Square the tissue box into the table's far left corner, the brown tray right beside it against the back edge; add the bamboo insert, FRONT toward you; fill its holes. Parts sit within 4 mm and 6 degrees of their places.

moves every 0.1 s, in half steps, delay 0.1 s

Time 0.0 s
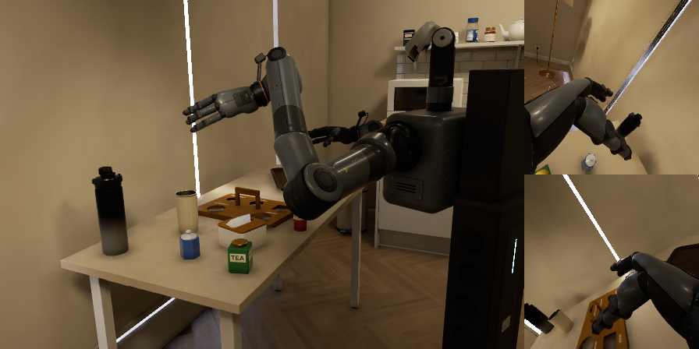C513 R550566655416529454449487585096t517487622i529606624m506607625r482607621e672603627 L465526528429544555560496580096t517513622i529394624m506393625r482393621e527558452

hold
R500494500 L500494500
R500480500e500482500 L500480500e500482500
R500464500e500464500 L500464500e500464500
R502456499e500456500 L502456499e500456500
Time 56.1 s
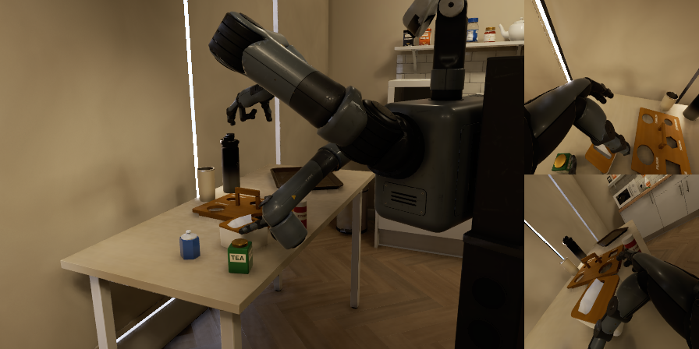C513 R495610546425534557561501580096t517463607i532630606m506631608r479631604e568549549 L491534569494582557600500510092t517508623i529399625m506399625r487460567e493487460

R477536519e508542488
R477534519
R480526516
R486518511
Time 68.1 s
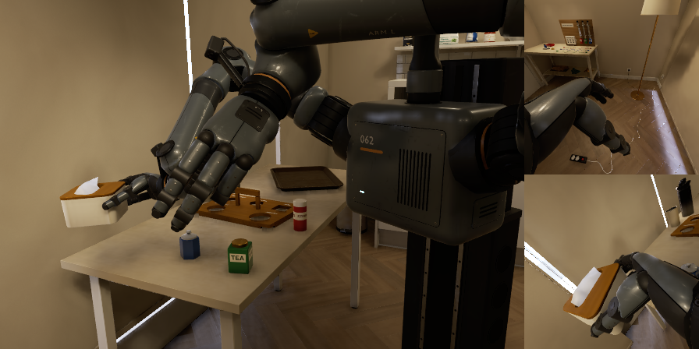C513 R418568481408535483483501598096t517484621i529610620m506607625r482606621e483499528 L482534366442582500500500600092t517508623i529399625m506399625r487460567e591488358

R471534557500514503500t497518503i503491503r499491502e493526513
R459546574500518503500i503491503r499491502e490538516
R452554590502522503500i503491503r499491502
R448558598502526503500i503491503r499491502
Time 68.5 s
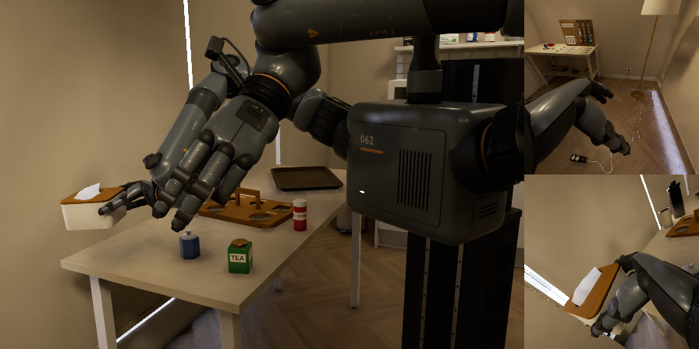C513 R411575493406534493493501600096t517484621i530610620m506607625r482606621e481504530 L482534366442582499500500600092t517508623i529399625m506399625r487460567e591488358

R447558597501526504500i503490503r499491502
R447558597501526504500i503490503r499491502
R446558599502524503500i503491503r499491502
R447558597501524502500i503491503r499491502
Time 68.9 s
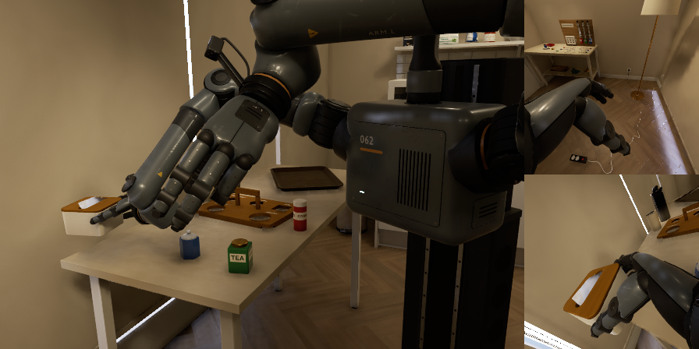C513 R399589514406531512512499599096t517484621i529610620m506607625r482606621e478513529 L482534366442582499500500600092t517508623i529399625m506399625r487460567e591488358

R448558592500524503500i503491503r499491502
R462560571500518503500i503491503r499491502
R476562547501512502500i503491503r499491502
R488552523i503491503r499491502
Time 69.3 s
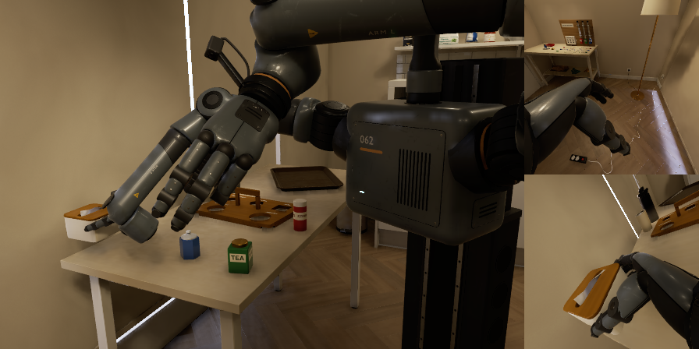C513 R388602534408530527528499596096t517484621i530610620m506607625r482606621e473525524 L482534366442582499500500600092t517508623i529399625m506399625r487460567e591488358

R495536507i503490503r499492502
R500518500i503490503r499492502
R502506499i503491503r499491502
Ri503491503r499491502
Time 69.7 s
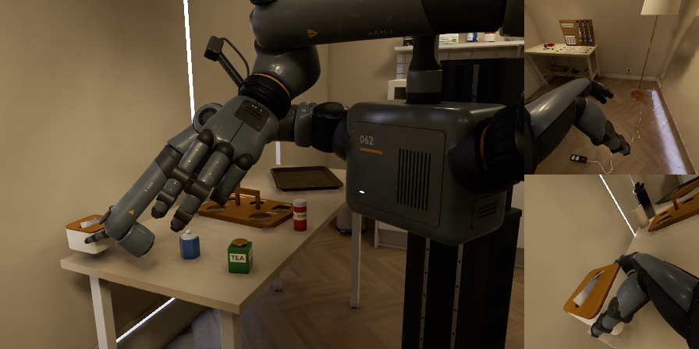C513 R386611537409529530531499595096t517484621i529609620m506607625r482606621e472533520 L482534366442582499500500600092t517508623i529399625m506399625r487460567e591488358

Ri503491503r499491502
Ri503491503r499491502
Ri503491503r499492502
Ri503490503r499492502
Rt498518503i503490503r499491502
Ri503490503r499491502
R503496500i503491503r499491502
Ri503491503r499492502
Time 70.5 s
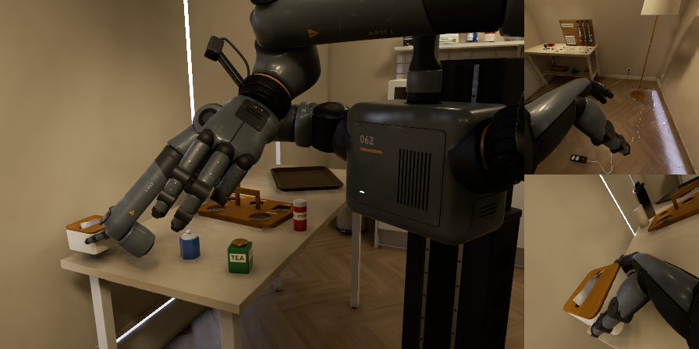C513 R386611537409530529530499595096t517484621i529609620m506607625r482606621e472533520 L482534366442582499500500600092t517508623i529399625m506399625r487460567e591488358

Ri503491503r499492502
R500498500i503491503r499492502
Ri503490503r499492502
Ri503490503r499492502
R498504501i503490503r499492502
R490516503500502500500i503491503r499491502
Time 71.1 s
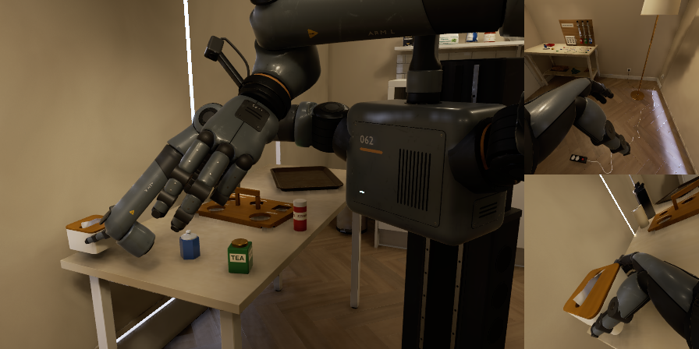C513 R386611537409530529530499595096t517484621i529610620m506607625r482606621e472533521 L482534366442582499500500600092t517508623i529399625m506399625r487460567e591488358

R484526505i503491503r499492502
R483530504498502501500i503491503r499492502
R490524503i503490503r499492502
R497512500i503490503r499492502
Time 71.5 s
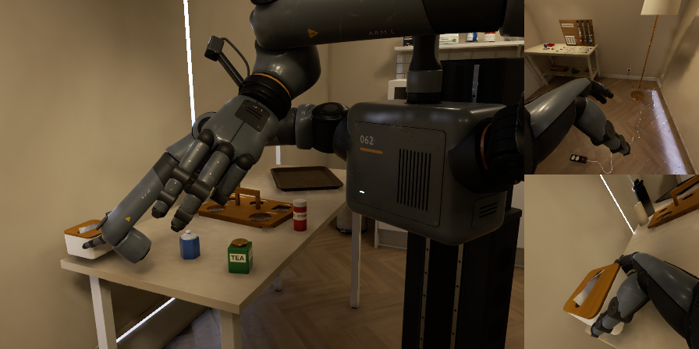C513 R383616538410530531532499595096t517484621i530610620m506607625r482606621e471539517 L482534366442582499500500600092t517508623i529399625m506399625r487460567e591488358

Ri503490503r499492502
Ri503491503r499492502
Ri504491503r499492502
Ri504491503r499492502
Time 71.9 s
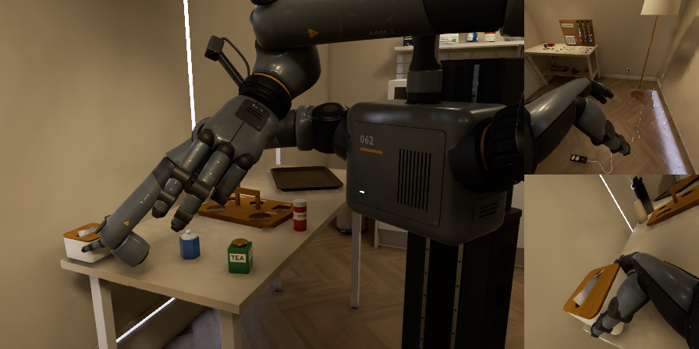C513 R383618538410530531532500595096t517484621i530610620m506607625r482606621e471541516 L482534366442582499500500600092t517508623i529399625m506399625r487460567e591488358

Ri504490503r499492502
R501502502500500500500t498514502i504493502m500482501r499493502
R501508502499502498500t498511502i504495502m500484501r499494502
R501510502t498508501i504497501m500485501r499495501
R501506502t499507501i504497501m500486501r499496501
Rt499506501i504498501r499497501
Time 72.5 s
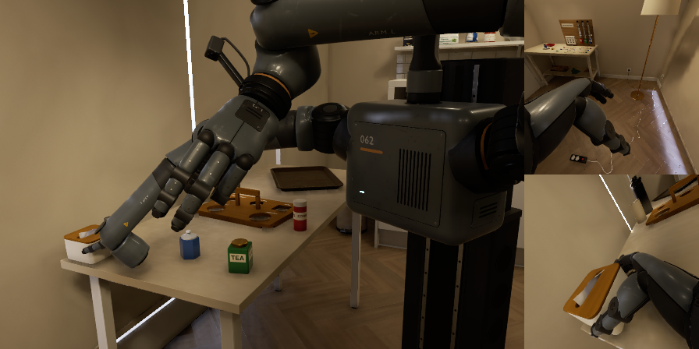C513 R383620539410531531533500594096t517483620i530610620m506607625r482606621e472543516 L482534366442582499500500600092t517508623i529399625m506399625r487460567e591488358

R500500500t499505501i504499501m500487501r499497501
Ri503499501m500488501r499497501
Rt499505501i503499501r499498501
Ri503498500r499498501
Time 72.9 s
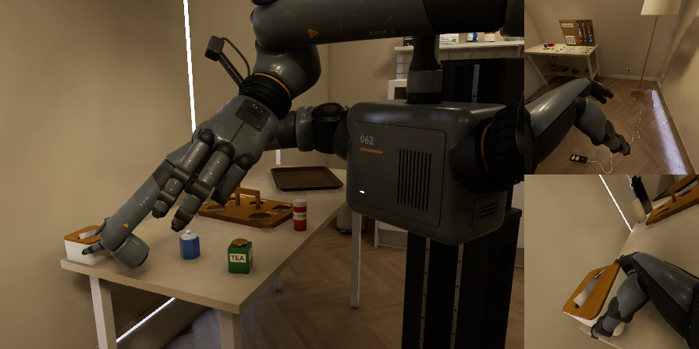C513 R383620539410531531533500594096t516482619i530611620m506606625r482606621e472543516 L482534366442582499500500600092t517508623i529399625m506399625r487460567e591488358

Rt500505501i503498500r499499500
Rt500504501i502499500m500491501r499499500
Rt500501500i501501500m500497500
Rt500499500m500501500r500501500
Rt500499500i500502500m500501500
Rt500499499i500502499m500502499r500502499
Rt500498498i500503498m500502498r500503499
Rt500495497i501505496m500506496r499507496
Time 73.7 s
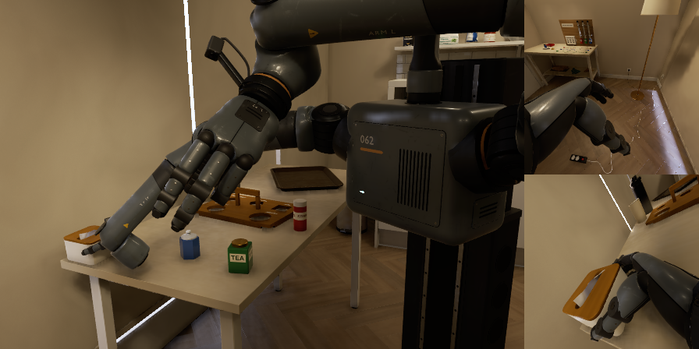C513 R383620539410531531533500594096t516480618i530613619m506608624r482607621e472543516 L482534366442582499500500600092t517508623i529399625m506399625r487460567e591488358

Rt500490495i501511492m500514491r498514490
Rt501488492i502514489m500515490r498515489
Rt501487491m500515489r498515488
Rm500510492r499509493
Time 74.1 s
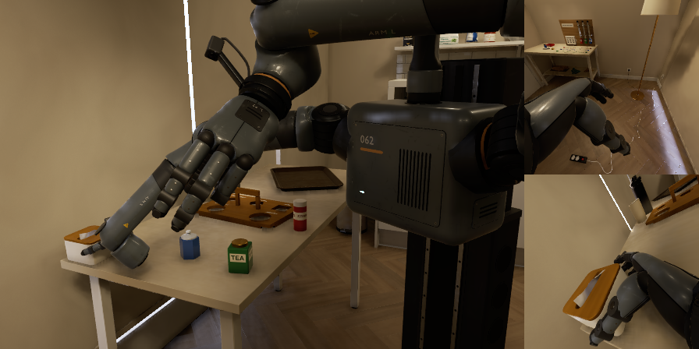C513 R383620539410531531533500594096t517474616i531624611m506621616r481621612e472543516 L482534366442582499500500600092t517508623i529399625m506399625r487460567e591488358

Rr499506495
Rt500497496
Rr500501499
hold
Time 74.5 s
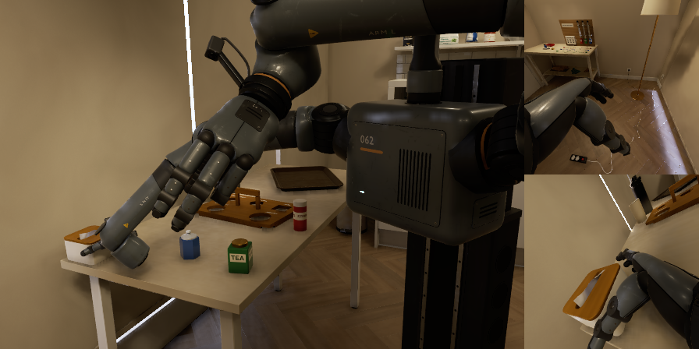C513 R383620539410531531533500594096t517464607i532630606m506631608r480631604e472543516 L482534366442582499500500600092t517508623i529399625m506399625r487460567e591488358

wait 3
R507492497
R518482493
R534466488
R546456481502500499500
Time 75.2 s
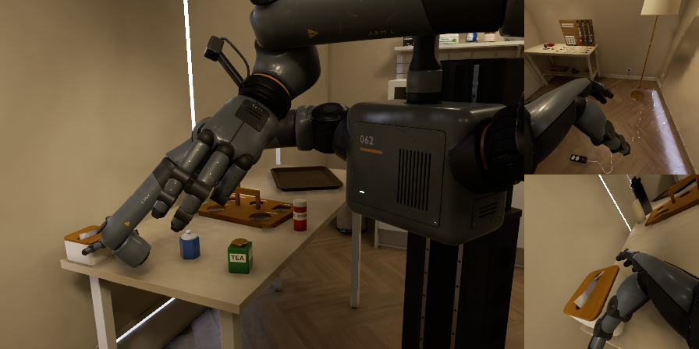C513 R384618538410531531533500594096t517464607i532630606m506631608r480631604e472540517 L482534366442582499500500600092t517508623i529399625m506399625r487460567e591488358

R558450464502494493500e507428525
R567448449504488486500e515426534
R572448433508480478500e521438545
R570454418512474473500
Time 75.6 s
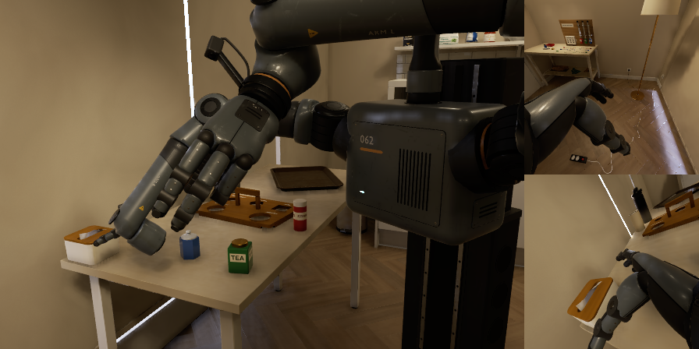C513 R396608531410535527528497596096t517464607i532630606m506631608r480631604e473526524 L482534366442582499500500600092t517508623i529399625m506399625r487460567e591488358

R570460411513470469500
R570462408513470469500
R572464407513470469500
R570466408513468469500
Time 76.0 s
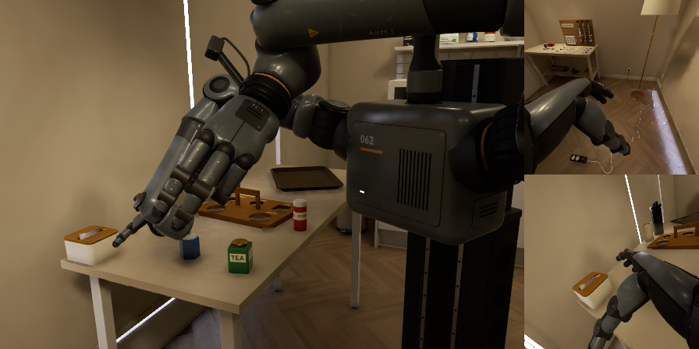C513 R412599512416552513505484599096t517464607i532630606m506631608r480631604e478515530 L482534366442582499500500600092t517508623i529399625m506399625r487460567e591488358

R568468412513470469500e510464497
R565468418512472470500e508466491
R555472428510476474500e506472488
R544476439507480479500
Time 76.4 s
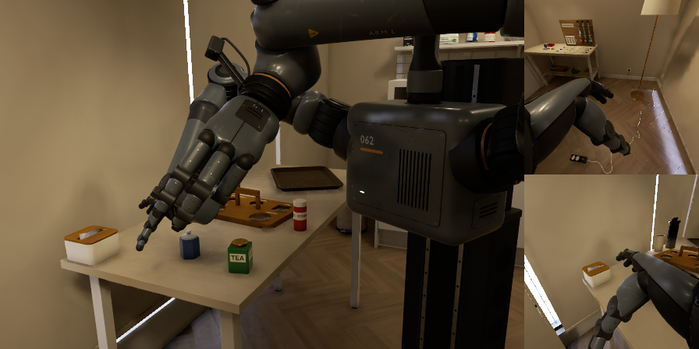C513 R428592493428569502479476595096t517464607i532630606m506631608r480631604e480507530 L482534366442582499500500600092t517508623i529399625m506399625r487460567e591488358

R530484458506486485500
R518488475504490492500
R508494488502494496500
R503498495
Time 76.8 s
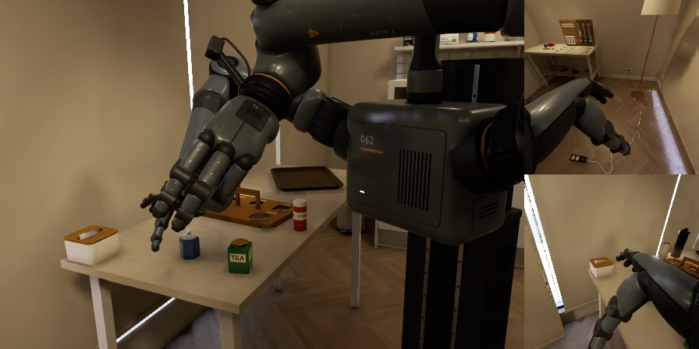C513 R436588483436577498465474590096t517464607i532630606m506631608r480631604e481504528 L482534366442582499500500600092t517508623i529399625m506399625r487460567e591488358

hold
hold
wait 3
R498502501
hold
